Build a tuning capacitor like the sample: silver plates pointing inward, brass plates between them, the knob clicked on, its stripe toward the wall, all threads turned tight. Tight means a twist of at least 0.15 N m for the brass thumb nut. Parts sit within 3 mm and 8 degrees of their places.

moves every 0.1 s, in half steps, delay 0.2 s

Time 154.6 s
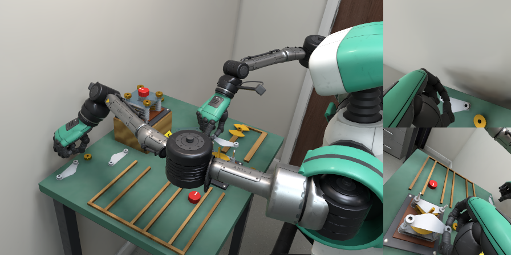C535 R530659463503600495435498424003t517534606i519558608m507545563r490543557l478541551e614608527 L427666442500600500594500535000t518461605i519449607m507457568r490459561l479460555e508616387

R501504497504508499500
R501504497502506499500
R500504500
R500504500
R500504500
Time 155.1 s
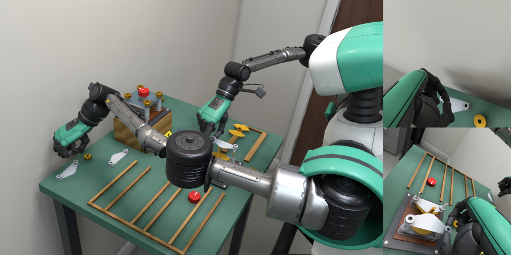C535 R530661463504600497431500428003t517534606i519558608m507545563r490543557l478541551e614608527 L427666442500600500594500535000t517461606i519449607m507457568r490459561l479460555e508616387

R500506500
R500508500
R500508500
R502508499
R502506499
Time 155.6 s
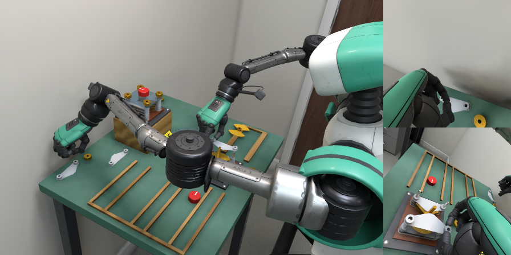C535 R530663463504600497431500428003t517534606i519558608m507545563r490543557l478541551e614608527 L427666442500600500594500535000t517461606i519449607m507457568r490459561l479460555e508616387

hold
R500500500
hold
hold
R500506500
R500514500e500496500
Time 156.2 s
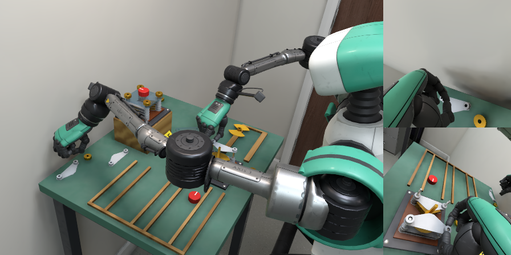C535 R530664463504600497431500428003t517534606i519558608m507545563r490543557l478541551e614609527 L427666442500600500594500535000t517461606i519449607m507457568r490459561l479460555e508616387

R500522500
R500524500
R502524499
R500516500t501503499i500495498r499500499
R500508500t500501499i500498499r500500499
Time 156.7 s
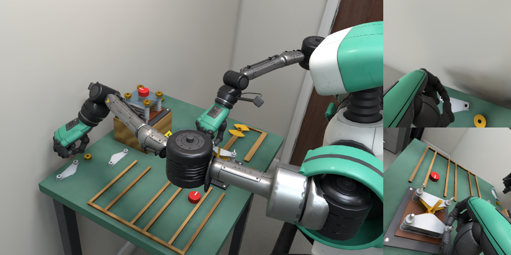C535 R530669463504600497431500428003t517534606i519558608m507545563r490543557l478541551e613610527 L427666442500600500594500535000t517461606i519449607m507457568r490459561l479460555e508616387

Rt500499500i501500500r501500500
Ri501501500r500500501
Rt500498500i500502500
Rt500497500i499503500
Rt500495501i499504499
Rt500495500i499506500m500499505r500498503l500499504
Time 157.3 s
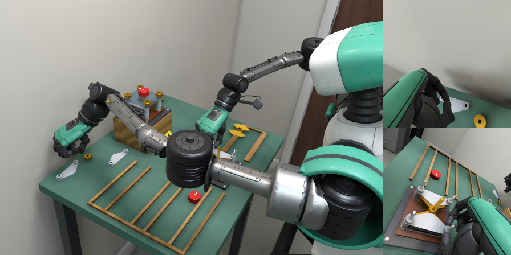C535 R530670463504600497431500428006t517532606i519560608m507545563r490543557l478541551e613610527 L427666442500600500594500535000t517461606i519449607m507457568r490459561l479460555e508616387

Rt500498500i499505500m500500506r500498504l500499503
Rm500500506r500497504l501498506
Rm500500506r500499505
Rm500499505r500500504l500500503
Rr500501503l500500502
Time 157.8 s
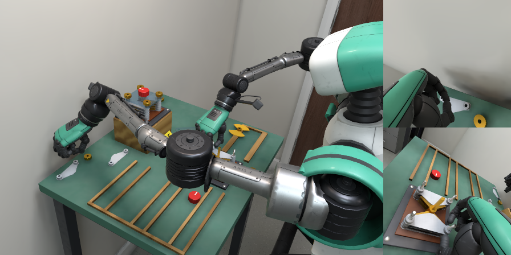C535 R530670463504600497431500428013t517527606i517566608m507545569r490540561l478539556e613610527 L427666442500600500594500535000t517461606i519449607m507457568r490459561l479460555e508616387

Rr500500502l500500502
Rm500500501
Rr500500501
R502494499
R502488499
R500474500
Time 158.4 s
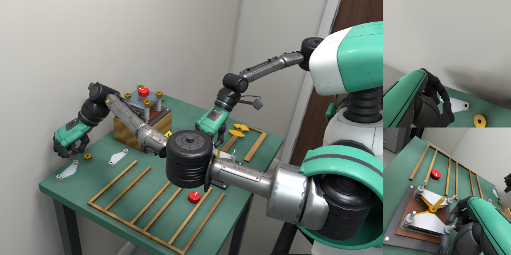C535 R530670463504600497431500428013t517528606i517567608m507544574r490540566l478539560e613610527 L427666442500600500594500535000t517461606i519449607m507457568r490459561l479460555e508616387

R500460500
R500454500
R502456499
R502468499
R500478500
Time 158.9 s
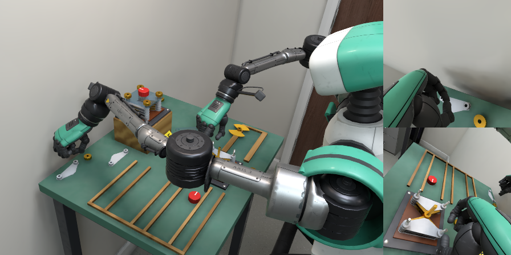C535 R530661463504600497431500428013t517528606i517567608m507544574r490540566l478539560e614607527 L427666442500600500594500535000t517461606i519449607m507457568r490459561l479460555e508616387

R500488500
hold
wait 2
Rt500498502i499502503
Rt501491511i498511513
Rt502476518i498526517
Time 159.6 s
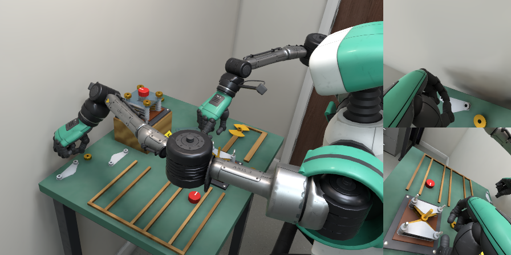C535 R530658463504600497431500428013t517527607i517567609m507544574r490540566l478539560e614607527 L427666442500600500594500535000t517461606i519449607m507457568r490459561l479460555e508616387

Rt501468514i499533511
Rt499471506i500523504
Rt497484500i501513499
Rt497492499
Ri500502499
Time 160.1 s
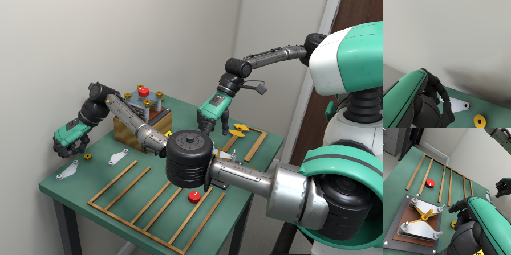C535 R530658463504600497431500428068t517490624i515603624m507544574r490540566l478539560e614607527 L427666442500600500594500535000t517461606i519449607m507457568r490459561l479460555e508616387

hold
hold
R500498500t500502501i500498501
R504492505500494500500t500512502i500488502
R509482514501484502500t500517502i500482502
R519472527501468502500e514500503
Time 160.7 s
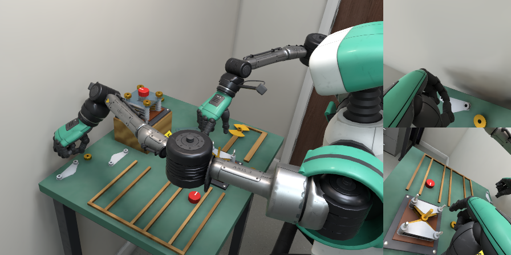C535 R530658463504600497431500428071t515489623i515604624m507544574r490540566l478539560e615607527 L427666442500600500594500535000t517461606i519449607m507457568r490459561l479460555e508616387

R527466539503454501500t500509500i500490500e511498502
R530470544503446501500t500509499i500490499e507502502
R531478548501440502500t500511500i500490500e500506500
R533490547500438500500t500511500i500489500e491508499
R532496546503438501500t500510500i500488500e491504499
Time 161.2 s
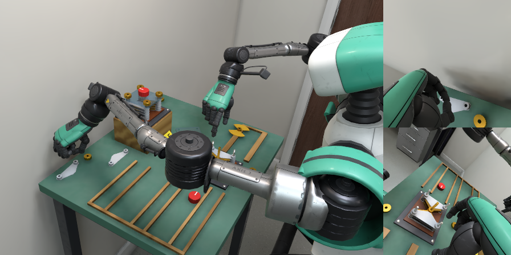C535 R536651472503600499461500408039t516509625i515581625m507544574r490540566l478539560e617607528 L427666442500600500594500535000t517461606i519449607m507457568r490459561l479460555e508616387

R531502544503438501500t500509500i500495500
R531506544500438500500t500504500i500498500
R531512544500438500500t500502499i500494499m500500499r500500499l501500499
R530516544503436501500t500501500i500497500m499500500r500500501l501500500
R530520544503436501500t500502500i500499500r500500501e482502496
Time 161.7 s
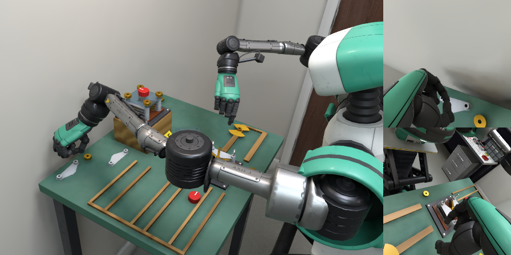C535 R545651484502600500516500401021t516522625i515571626m507544574r490540566l478539560e615610528 L427666442500600500594500535000t517461606i519449607m507457568r490459561l479460555e508616387

R531524544502438499500t500506499i500497499m500500499r500500499l500500499e489502498
R532528546500438500500t499500500i499500500m500500501r500500499l499500500e496506500
R530534546501440502500t500504499i500496499m501500500l500500499
R526536541503446501500t500500501i500502501m500500501r500500501l500500501
R524536536502456499500
